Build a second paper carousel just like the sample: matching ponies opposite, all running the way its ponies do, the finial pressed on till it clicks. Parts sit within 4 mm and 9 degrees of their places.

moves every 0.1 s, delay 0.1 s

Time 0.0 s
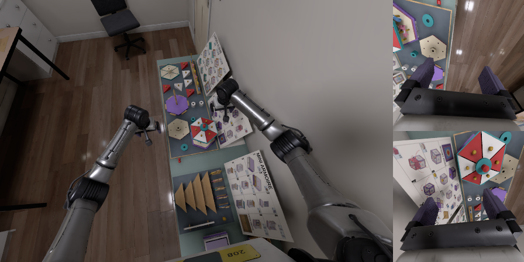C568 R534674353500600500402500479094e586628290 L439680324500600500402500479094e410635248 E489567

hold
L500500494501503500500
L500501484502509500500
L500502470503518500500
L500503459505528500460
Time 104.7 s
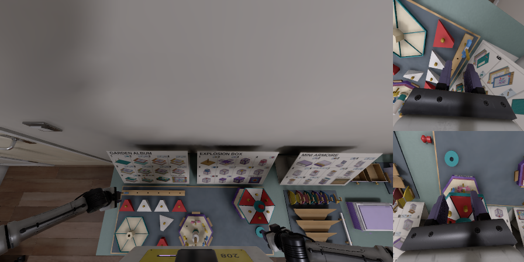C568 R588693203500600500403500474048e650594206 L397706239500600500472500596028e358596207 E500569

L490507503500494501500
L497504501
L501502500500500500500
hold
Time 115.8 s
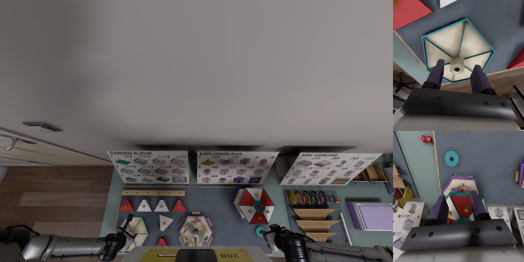C568 R588693203500600500403500474048e650594206 L414727193500600500587500450056e368615210 E500569

L498504495
L495510491
L495514491
L497516495
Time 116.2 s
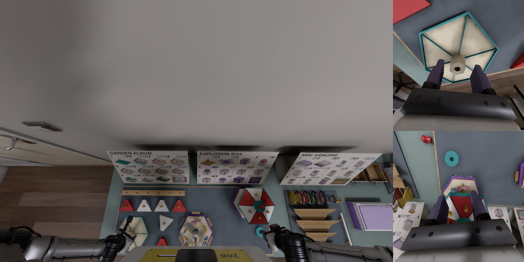C568 R588693203500600500403500474048e650594206 L413729190500600500587500450056e369616209 E500569

L499514498
L500510499
L499506500
L499504500
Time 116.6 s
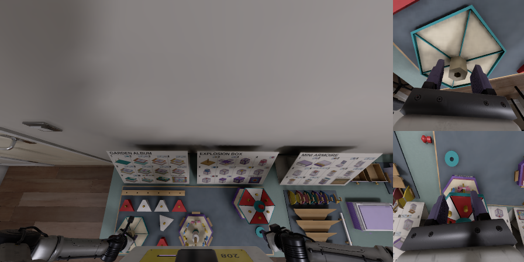C569 R588693203500600500403500474048e650594206 L412735189500600500587500450056e372620208 E500569

L501502500
hold
hold
L499500500500500500460
L499500500500500500460
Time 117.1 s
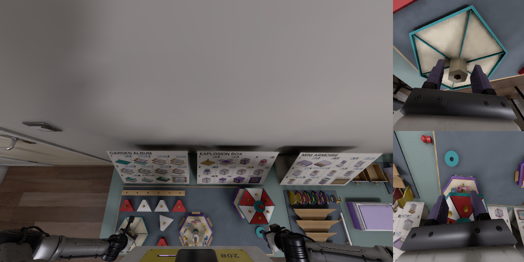C568 R588693203500600500403500474048e650594206 L412736189500600500587500450056e372620208 E500569

L500500500500500500460
L500500500
hold
L500500500500500500460
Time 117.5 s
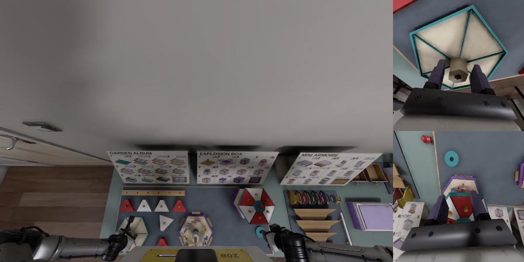C568 R588693203500600500403500474048e650594206 L412736189500600500587500450048e372620208 E500569

L500500500500500500461
hold
hold
hold
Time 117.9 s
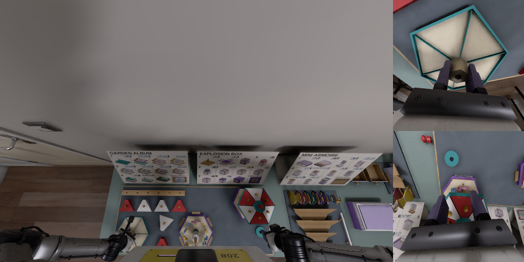C568 R588693203500600500403500474048e650594206 L412736189500600500587500450032e372620208 E500569

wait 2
L500498500
L500494500
L500489500
L500483500
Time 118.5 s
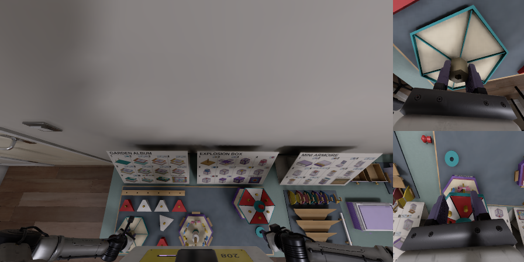C568 R588693203500600500403500474048e650594206 L412734189500600500587500450032e371619208 E500569

L502472500
L506461500
L515451501
L525446501
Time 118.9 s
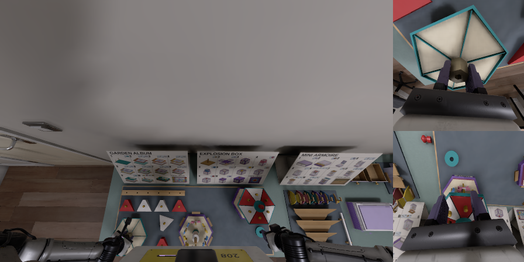C568 R588693203500600500403500474048e650594206 L413723189500600500587500450032e366612209 E500569

L537448501
L545454501
L552461502500501500500
L557466502
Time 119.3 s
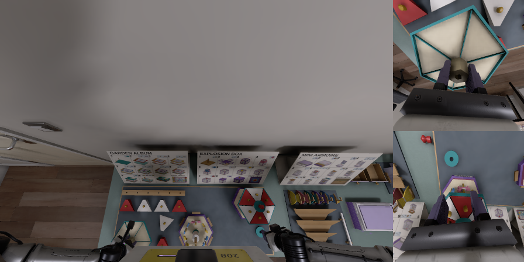C569 R588693203500600500403500474048e651594206 L428701190500600500587500450032e363607208 E500569

L560472502
L562476502
L563480502
L564483502
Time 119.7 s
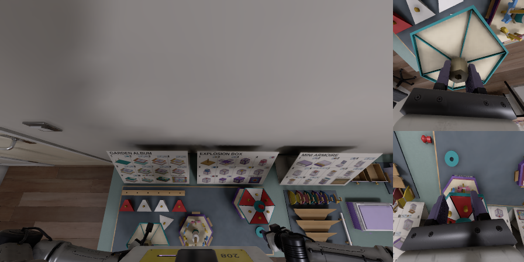C569 R588693203500600500403500474048e650594206 L453688191500600500586500450032e375623208 E500569

L565486502
L565489502
L564493502
L561496502
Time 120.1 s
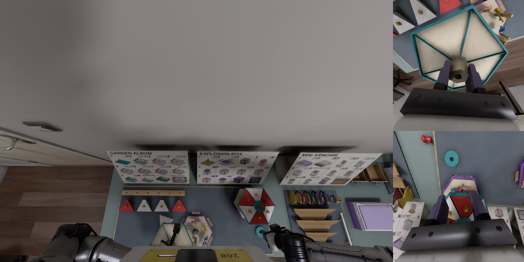C568 R588693203500600500403500474048e650594206 L480682192500600500586500450032e400644207 E500569

L549500502
L534504501
R499500500 L516509501
L505511500
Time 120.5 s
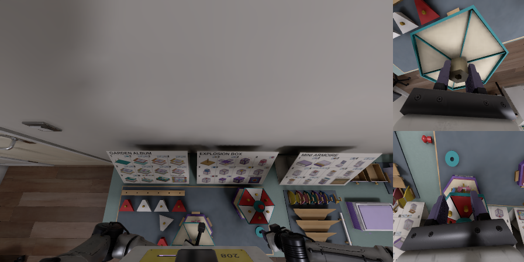C569 R588693203500600500403500474048e650594206 L502682193500600500586500450032e423652206 E500569

L500511500
L499510500
L500508500
L500507500
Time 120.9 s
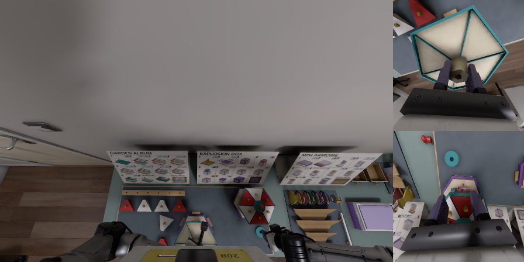C568 R588693203500600500403500474048e650594206 L503686193500600500586500450032e423653206 E500569

L500506500
L500506500
hold
hold
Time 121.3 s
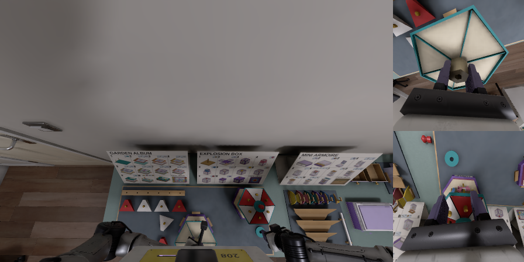C568 R588693203500600500403500474048e650594206 L503689193500600500586500450032e423652207 E500569

hold
L499511500
L500523500
L500527500
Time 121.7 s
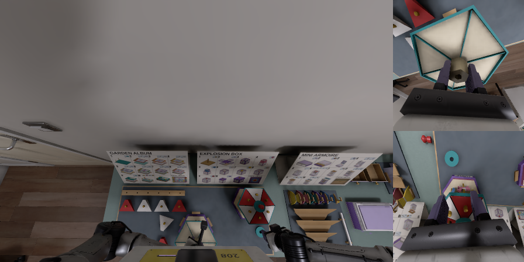C568 R588693203500600500403500474048e650594206 L503691193500600500586500450032e423652207 E500569

L500524500
L500516500
L500507500
L500502500
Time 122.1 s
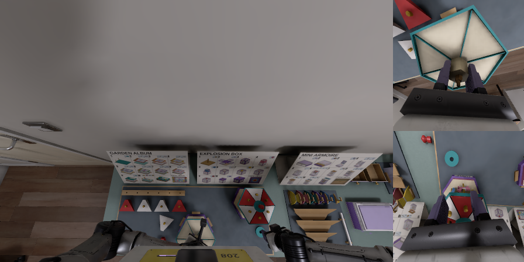C568 R588693203500600500403500474048e650594206 L503701193500600500586500450032e423652207 E500569

hold
hold
L500501500500500500519
hold
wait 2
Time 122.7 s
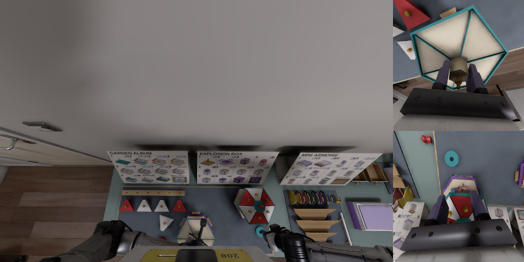C568 R588693203500600500403500474048e650594206 L503702193500600500586500450040e423652207 E500569

hold
hold
L500498500
L500495500
L500489502500499500500
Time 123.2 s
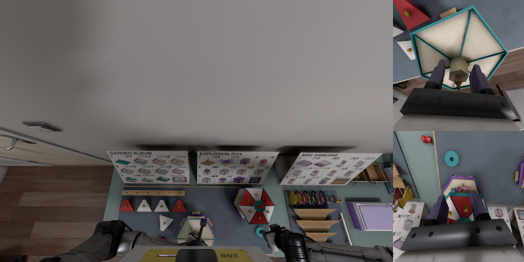C568 R588693203500600500403500474048e650594206 L503702193500600500586500450051e423652207 E500569

L501482506500497500500
L504480518500493500500
L507484536500487500500
L505495549500482500480
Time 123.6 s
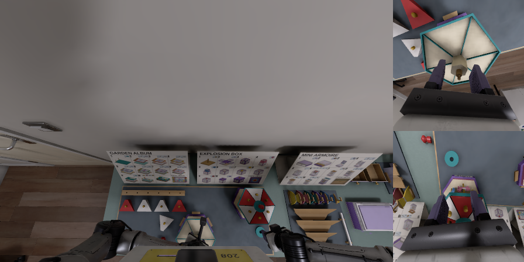C569 R588693203500600500403500474048e650594206 L504695196500600500589500454051e423652208 E500569

L498508554500479500500
L486520548500479501500e486496506
L472528539501481501500e476493500
L463534527501485500500
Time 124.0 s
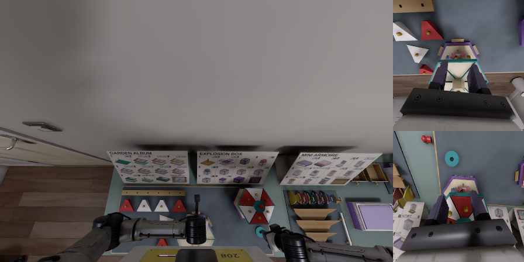C568 R588693203500600500403500474048e650594206 L503697218500600500598500482038e421652213 E500569

L458538517500491500500
L459540510500496500500
L464541505
L474537502
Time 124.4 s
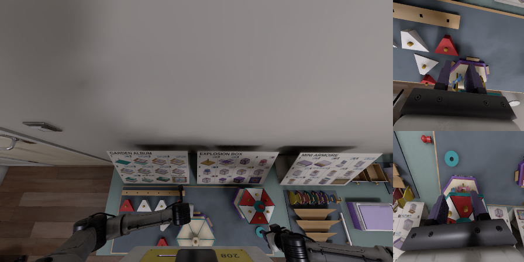C569 R585700203500600500403500474048e647601206 L482721226500600500600500498031e405654212 E500569

L486529500
L494519500
L498509500
L500503500
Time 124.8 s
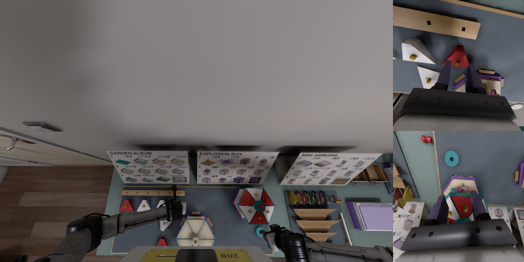C569 R585700203500600500403500474048e647601206 L475734227500600500600500498031e402653212 E500569

hold
hold
L500500500
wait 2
L500502493
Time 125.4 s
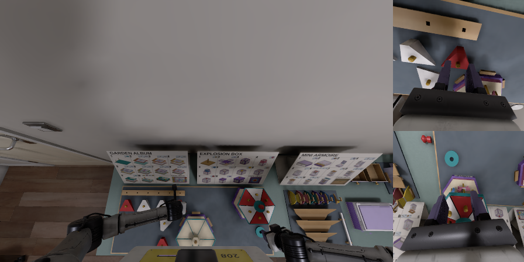C569 R585700203500600500403500474048e647601206 L475734227500600500600500498031e402653212 E500569

L500505487500499500500
L500511486500498500500
L500514490500498500500
L500513496
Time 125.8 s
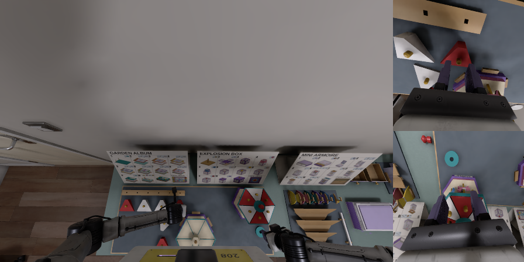C569 R585700203500600500403500474048e647601206 L475737222500600500600500499031e403654209 E500569

L500510499
L500507500
L500504500
hold
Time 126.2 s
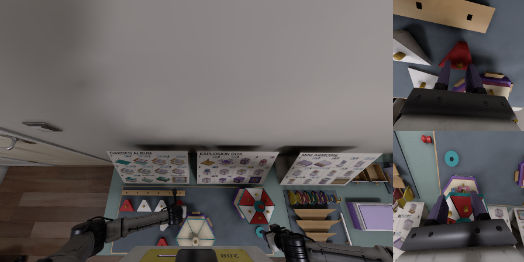C569 R585700203500600500403500474048e647601206 L475741221500600500600500500031e405655209 E500569

hold
L500500500500500500468
hold
hold
hold
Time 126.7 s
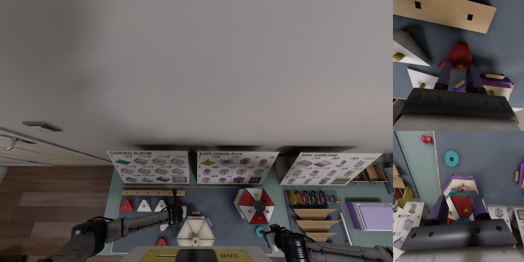C569 R585700203500600500403500474048e647601206 L475742221500600500600500500027e405655209 E500569

hold
hold
hold
hold
L500497500
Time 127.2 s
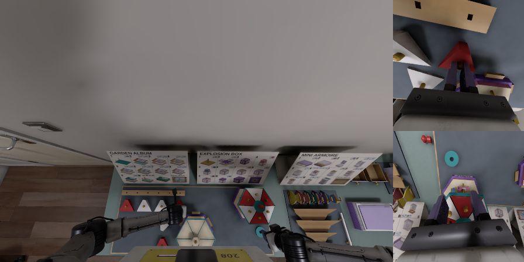C569 R585700203500600500403500474048e647601206 L475742221500600500600500500010e405655209 E500569

L500494500
L500490500
L499484499
L494475493
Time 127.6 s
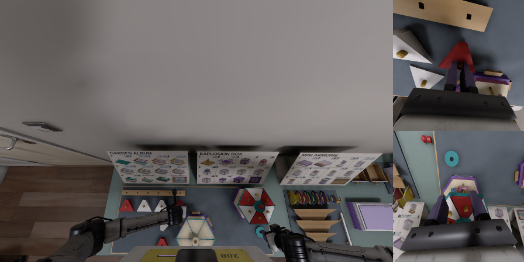C569 R585700203500600500403500474048e647601206 L475739221500600500600500500010e404654208 E500569

L488469483
L479467470
L472467459
L470468452e465476470
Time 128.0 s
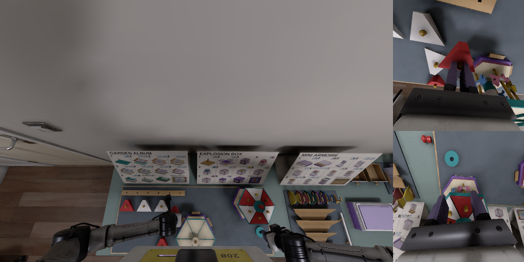C569 R585700203500600500403500474048e647601206 L468725212500600500600500500010e395650205 E500569

L472470448
L481471446
L492470446
L513470451
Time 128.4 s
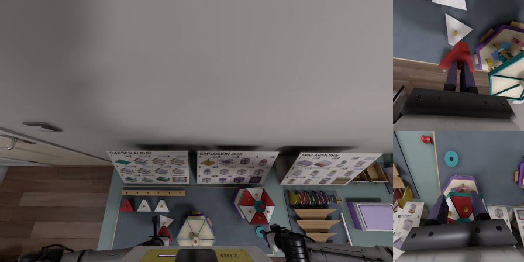C568 R588693203500600500403500474048e651594206 L462705190500600500600500499010e385632193 E500569

L532472459
L550477472
L558482484
L562487493
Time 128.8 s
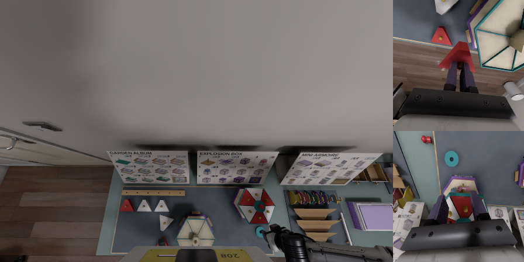C569 R588693203500600500403500474048e651594206 L477694175500600500600500499010e394635180 E500569

L560491499
L549495501
L534500502
L517508503
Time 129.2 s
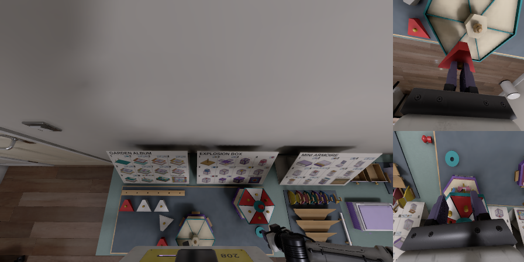C568 R588693203500600500403500474048e650594206 L500690174500600500600500499010e417645175 E500569

L505514504
L500514504
L499511502
L500506501
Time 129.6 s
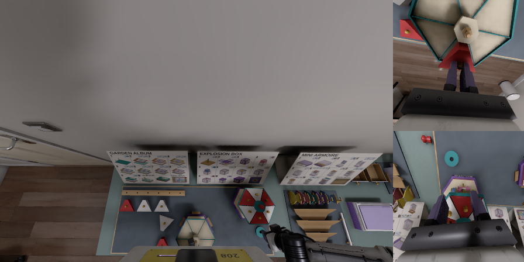C568 R588693203500600500403500474048e651594206 L503695176500600500600500499010e422647176 E500569

L500503500
L500501500
hold
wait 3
L500502502500501500500
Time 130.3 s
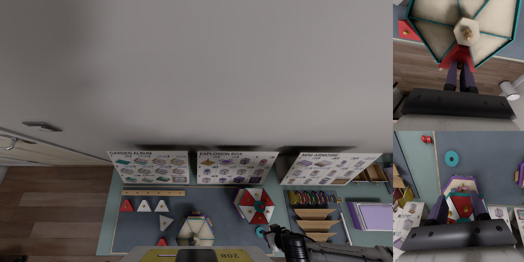C568 R588693203500600500403500474048e651594206 L503697176500600500600500499010e421647177 E500569

L499504503
L499504503
L500504501
L501505500
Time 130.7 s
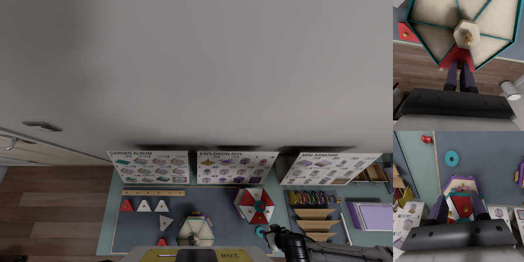C568 R588693203500600500403500474048e651594206 L503698177500600500600500498010e421647177 E500569

L500505500
L500503500
L500502500
hold
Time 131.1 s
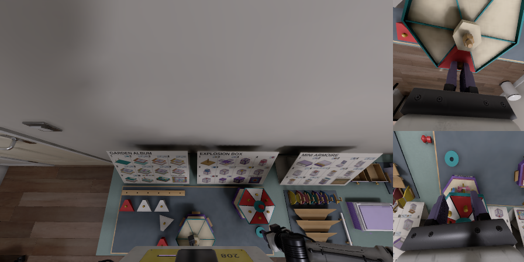C568 R588693203500600500403500474048e651594206 L503700177500600500600500499010e421647178 E500569

hold
hold
L500500501500500500518
hold
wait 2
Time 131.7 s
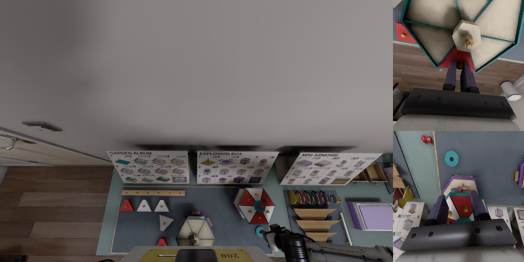C569 R588693203500600500403500474048e651594206 L503700177500600500600500499017e422647178 E500569

hold
hold
L500498499
L500495499
L498488501
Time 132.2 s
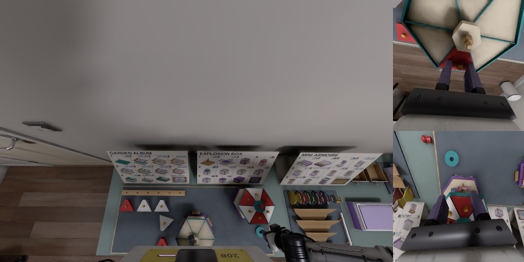C568 R588693203500600500403500474048e651594206 L503700177500600500600500499028e422647178 E500569

L495480504500501500500
L485477512500503500500
L470480525500504500500
L457490535500505500503
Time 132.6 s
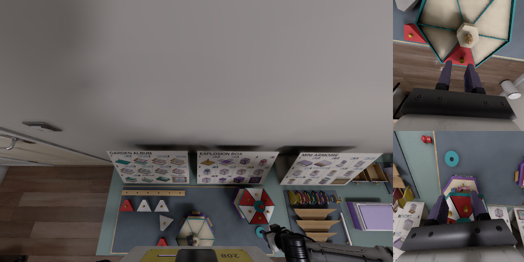C569 R588693203500600500403500474048e651594206 L498691180500600500600500496028e414646181 E500569

L451504539500507500500
L452517538500508500500
L455526537500508500500
L459534534500508500500
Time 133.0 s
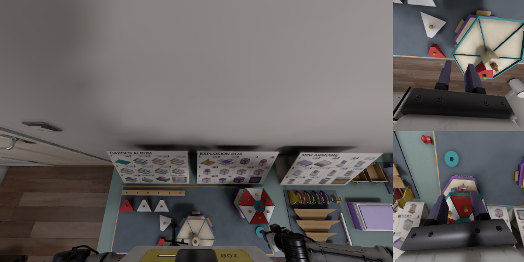C569 R588693203500600500403500474048e651594206 L478694197500600500599500486031e395639194 E500569

L463541531500507500500
L469547525500506500500
L476551519500506500500e497498511
L485547512500505500500
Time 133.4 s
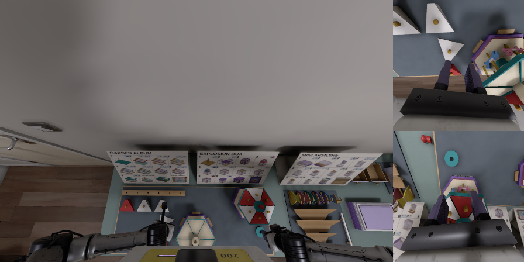C568 R588693203500600500403500474048e651594206 L463713209500600500597500475031e388636203 E500569

L493535505
L498522502501501500500
L499511500
hold
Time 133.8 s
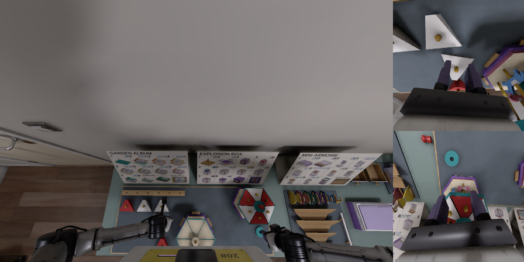C568 R588693203500600500403500474048e650594206 L460726211500600500596500472031e391638204 E500569

L500501500
hold
hold
hold
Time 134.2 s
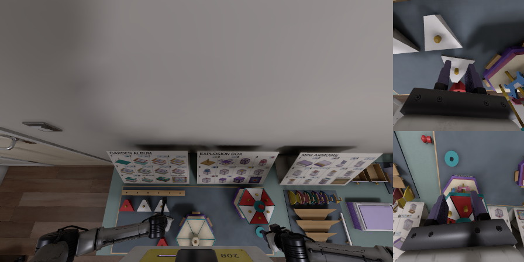C568 R588693203500600500403500474048e650594206 L460727211500600500596500472031e391638204 E500569

hold
L499502493
L497505487500499500500
L497510486
L498513491500499500500
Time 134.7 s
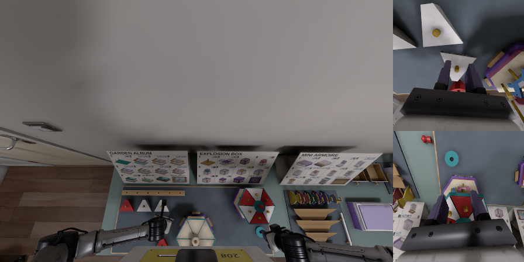C568 R588693203500600500403500474048e650594206 L459729207500600500596500473031e391638202 E500569

L499513496
L499510498
L499507500
L500504501
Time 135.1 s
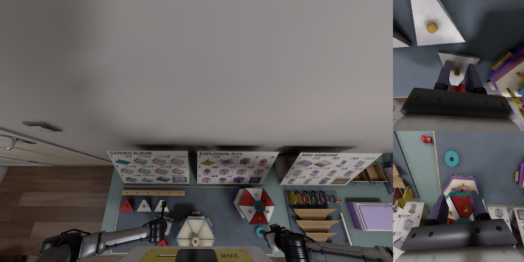C569 R588693203500600500403500474048e650594206 L459734206500600500596500473031e393639201 E500569

L501502500
hold
hold
L500500500500500500469
hold
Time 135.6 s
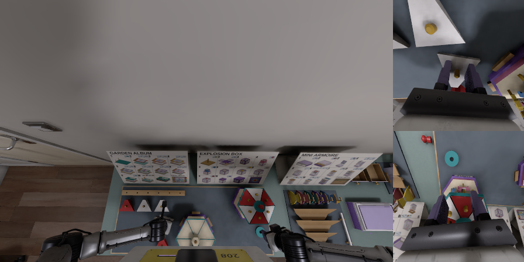C568 R588693203500600500403500474048e650594206 L459735206500600500596500473031e394640201 E500569

hold
hold
hold
hold
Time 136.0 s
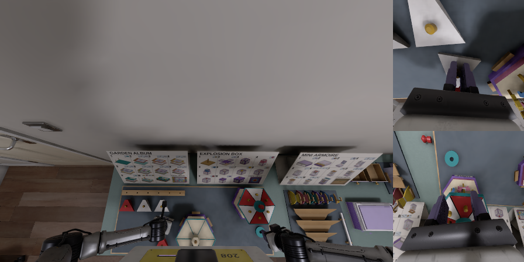C568 R588693203500600500403500474048e650594206 L459735206500600500596500473011e394640201 E500569

hold
hold
L500497500
L500494500
L499489500
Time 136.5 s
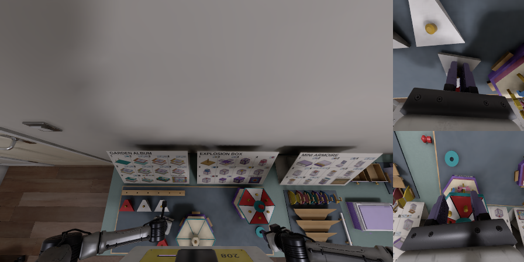C568 R588693203500600500403500474048e650594206 L459734206500600500596500473010e394639201 E500569

L500483500
L500473500500499500500
L503462500500497500500
L509451501500495500500
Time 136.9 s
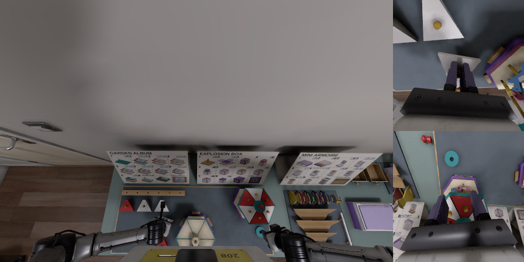C568 R588693203500600500403500474048e650594206 L459724206500600500597500474010e390637201 E500569

L516444502500494500500
L526443504500493500500
L535448505500492500500
L546457505500491500500
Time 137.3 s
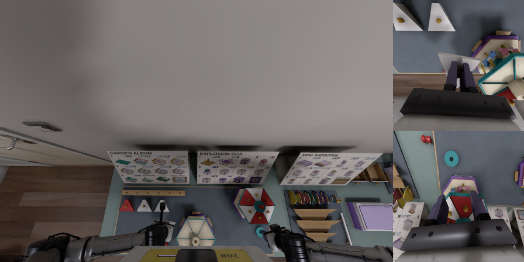C568 R588693203500600500403500474048e651594206 L470698207500600500599500485010e390637199 E500569

L554467506500491501500
L559479506500492501500e560531494
L560490506500494500500e562527495
L549501503500496500500
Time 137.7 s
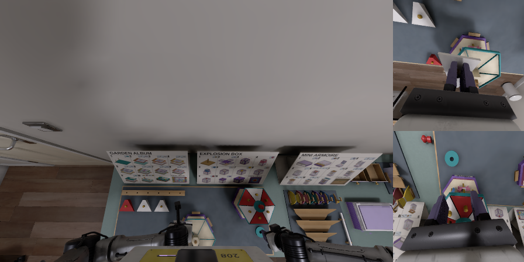C568 R588693203500600500403500474048e650594206 L491689210500600500600500496010e407646198 E500569

L534508502501497500500
L517513499
L505516497
L500514497
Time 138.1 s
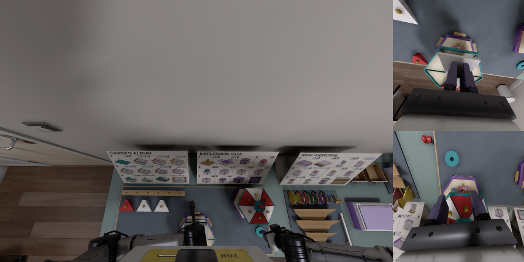C568 R588693203500600500403500474048e650594206 L503693210499600501600501499010e423652197 E500569

L499510498
L500506498
L500504499
hold
